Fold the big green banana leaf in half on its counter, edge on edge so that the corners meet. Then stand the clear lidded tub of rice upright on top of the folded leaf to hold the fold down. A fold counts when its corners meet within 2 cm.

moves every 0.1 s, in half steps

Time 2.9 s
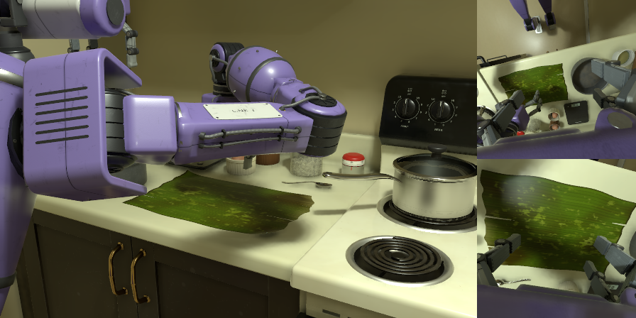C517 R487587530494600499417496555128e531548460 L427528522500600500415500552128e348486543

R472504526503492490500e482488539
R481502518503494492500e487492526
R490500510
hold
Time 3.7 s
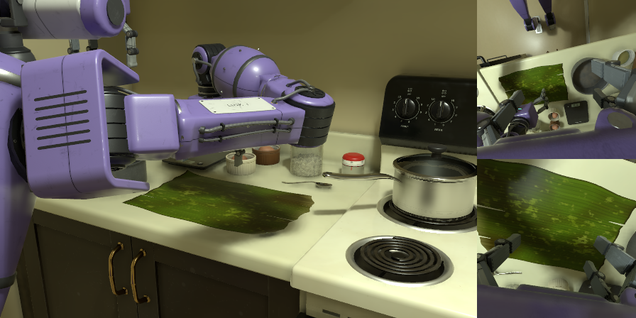C517 R482588534500600500414500551128e528546466 L426528522500600500415500552128e347487543

R498562499500500500460e505502491 L453500489
R500574500e502518494 L437500486
R500576500500500500461e501534493 L435500485
R500562503 L449498488
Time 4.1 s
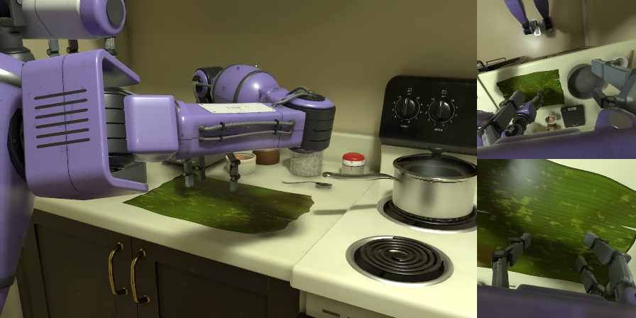C517 R482603534500600500414500551090e528550464 L414528519501600500415500552128e336489541

R500550500 L466500491
R500528500 L484500495
L494500498
R501504498500500500497
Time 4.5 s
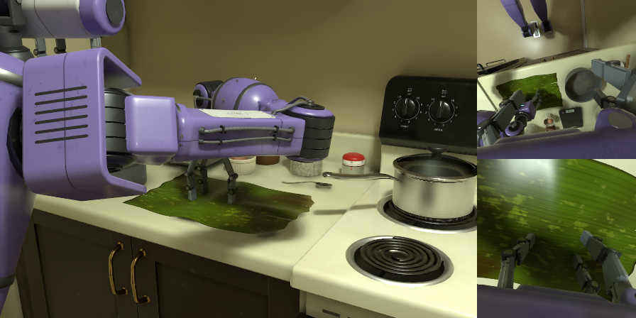C517 R482609534500600500414500551086e528553464 L409528518500600500415500552128e332490540

hold
R500506500
hold
L499500502
hold
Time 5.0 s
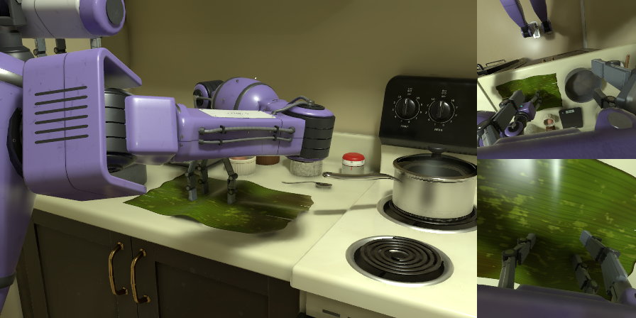C517 R482609534500600500414500551084e528553464 L409528518500600500415500552128e332490540

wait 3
L502500501
R500506500500500500490
R500506500500500500490
R500506500500500500490
hold
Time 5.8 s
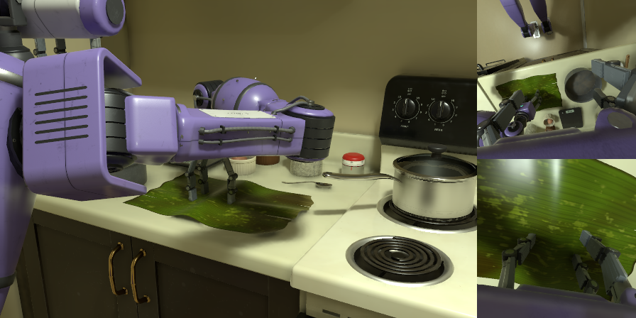C517 R482609534500600500414500551084e528553464 L409528518500600500415500552128e332490540

hold
R501506498500500500490
R501508498
hold
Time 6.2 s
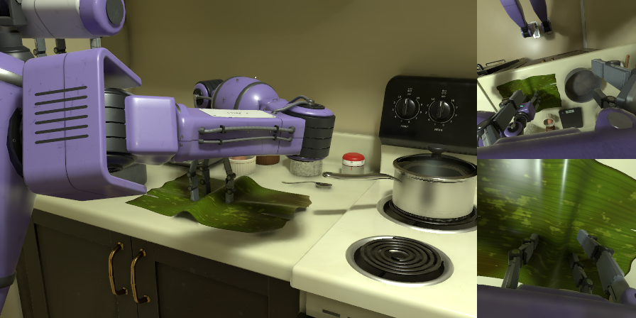C517 R482608534500600500414500551070e528553463 L409528518500600500415500552128e332490540

hold
hold
R500510500500500500490
R500508500500500500490
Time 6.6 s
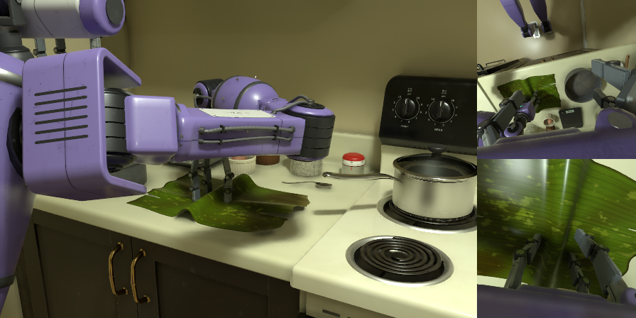C517 R482608534500600500414500551061e528553464 L409528518500600500415500552128e332490540

R500508497500500500490
R500506497500500500490
R501506498500500500490
R500504500500500500490
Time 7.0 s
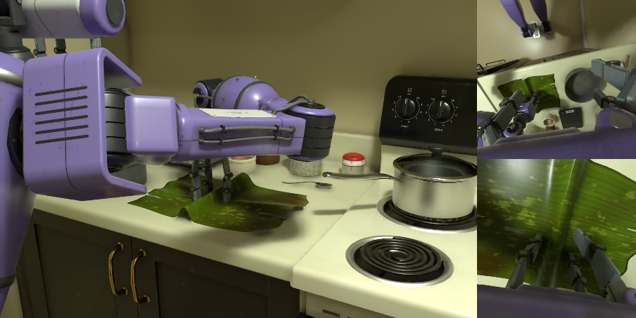C517 R482608534500600501414500551052e528552463 L409528518500600500415500552128e332491540

R500504500500500500490
R500504500499500502490
R501506498499500502490
R500506500500500500490
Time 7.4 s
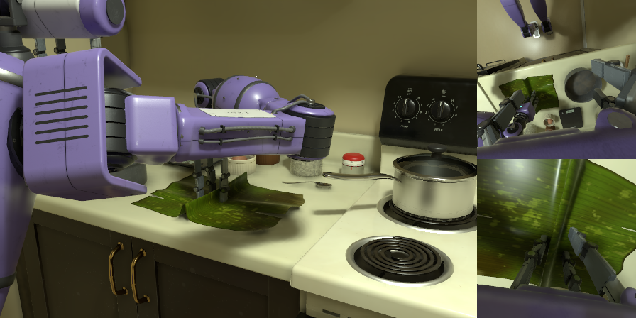C517 R482608534500600500414500551038e528552463 L409528518500600500415500552128e332490540

R498506499500500500490
R498506499500500500490
hold
hold
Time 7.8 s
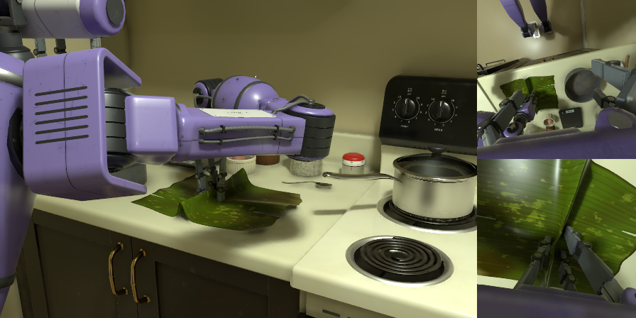C517 R482608534500600500414500551022e528552463 L409528518500600500415500552128e332490540

R500504500500500500490
R500506500
R500506500499500502495
R498506499499500502494
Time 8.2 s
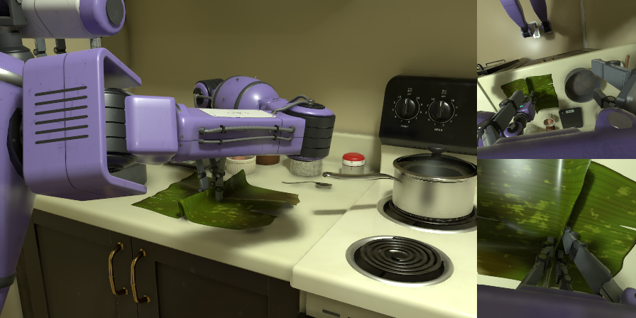C517 R482608534500600500414500551008e528553463 L409528518500600500415500552128e332490540

R498506499500500500495
R500504500
hold
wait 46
R500498500
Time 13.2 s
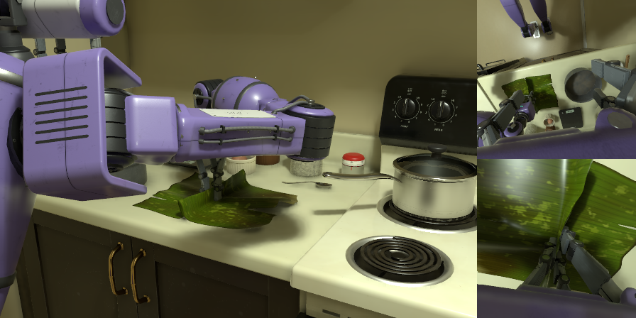C517 R482608534500600500414500551003e528553463 L409528518500600500415500552128e332490540

R495468503502500504500
R489432507505500509500
R481410511507500513500
R475408513509500517495
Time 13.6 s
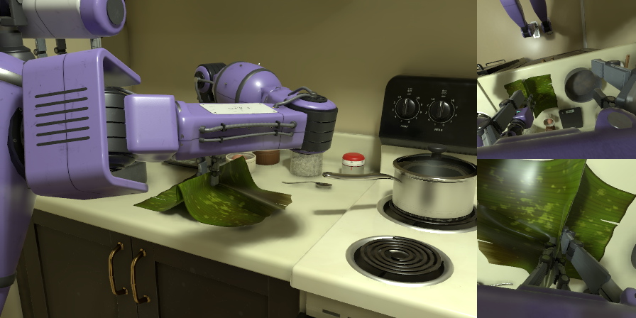C517 R480596535494600504414493551002e529548463 L409528518500600500415500552128e332490540

R468416518513500523500
R464424520516500528500
R460422522518500532500
R456416524520500533500
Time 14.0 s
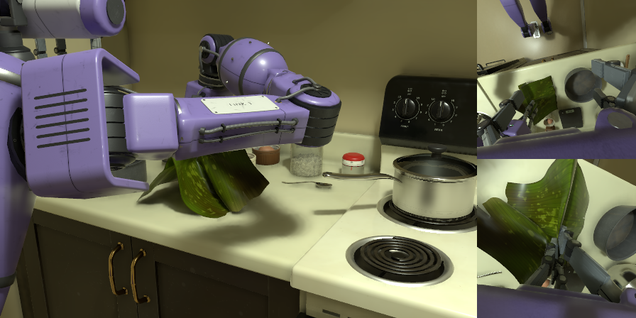C517 R472578540475596515418471549000e530545462 L409528518500600500415500552128e332491540

R453412527520500533500
R451412527518500532500
R452412526519500530500
R455416525519500530500
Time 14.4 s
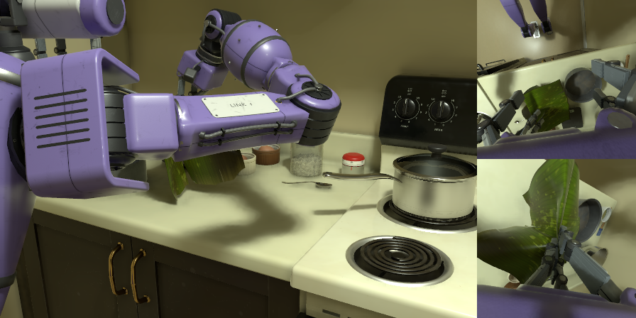C517 R462559545453584528428446543000e529544463 L409528518500600500415500552128e332490540

R465434519514500524500
R477456513509500517500
R488478509505500509500
hold
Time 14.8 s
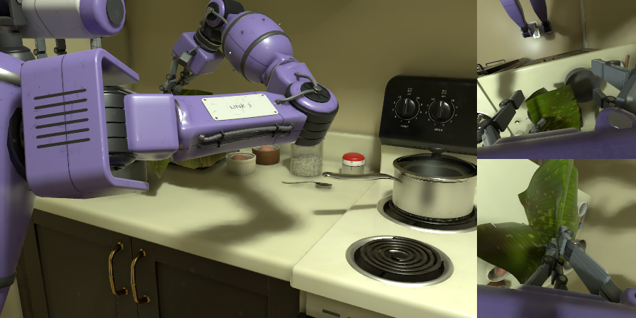C517 R456548548443575534436434538000e528545465 L409528518500600500415500552128e332490540

hold
hold
hold
hold
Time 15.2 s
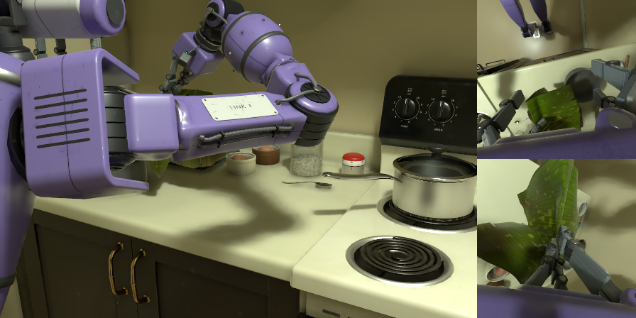C517 R456548548443575534436433538000e528545465 L409528518500600500415500552128e332490540

hold
hold
hold
hold
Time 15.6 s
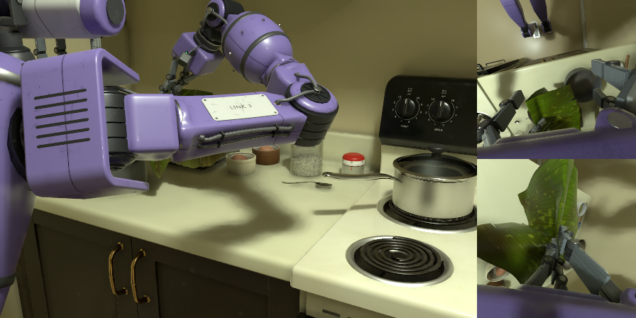C517 R456548548443575534436433538000e528545465 L409528518500600500415500552128e332490540

hold
hold
hold
hold
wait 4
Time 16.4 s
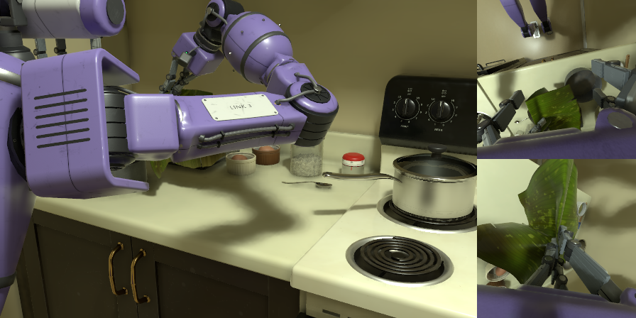C517 R456548548443575534436433538000e528545465 L409528518500600500415500552128e332491540

R501500498493500489500
R502502497487500477500
R501500498484500472500
R504502498484500472500
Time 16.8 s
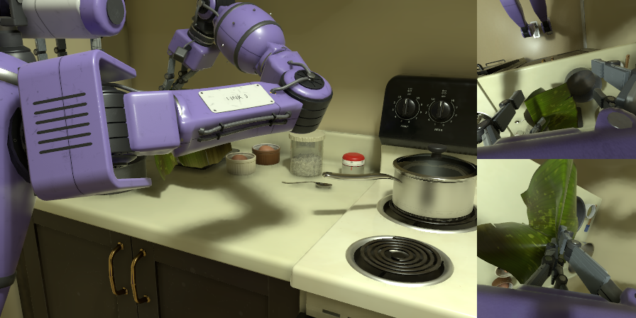C517 R457548548453584528428446543000e526538470 L409528518500600500415500552128e332490540

R505500497484500472500
R505500497484502472500
R504500498484502472500
R504500498486500476500e473460527
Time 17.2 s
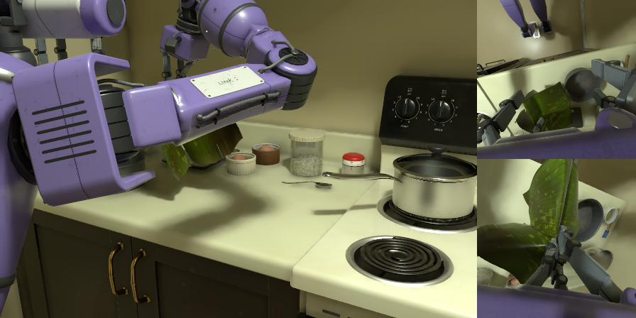C517 R458549547472595517419467548000e520529477 L409528518500600500415500552128e332490540

R503500500491500485500
R501500498496500492500
hold
hold
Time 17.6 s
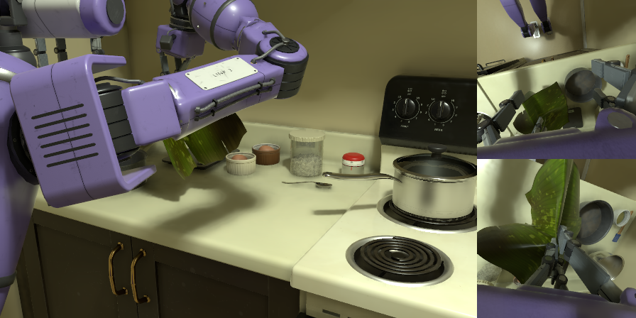C517 R458549547479597513417476549000e517526479 L409528518500600500415500552128e332490540

hold
hold
hold
hold
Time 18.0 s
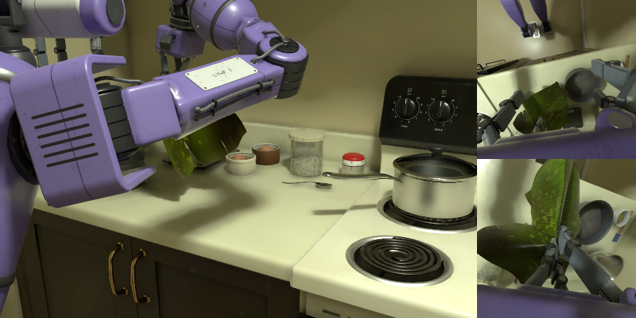C517 R458549547479597513416476549000e517526479 L409528518500600500415500552128e332490540

hold
hold
hold
hold
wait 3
